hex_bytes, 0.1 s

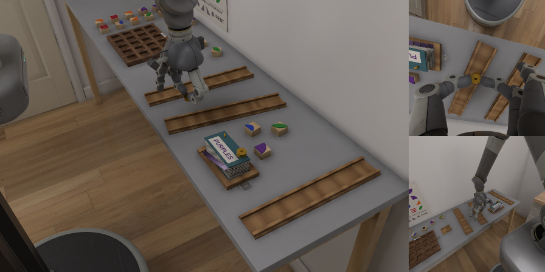R -88 623 887, 0 100 0, -61 0 79, 16, tips 0 -23 159, 30 94 176, 0 17 161, -30 95 176. Camera 723, -4 66 75, 100 7 0

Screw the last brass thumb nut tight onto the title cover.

7FA6D57FF7F5803856FDD800800800800800800800800800800800800
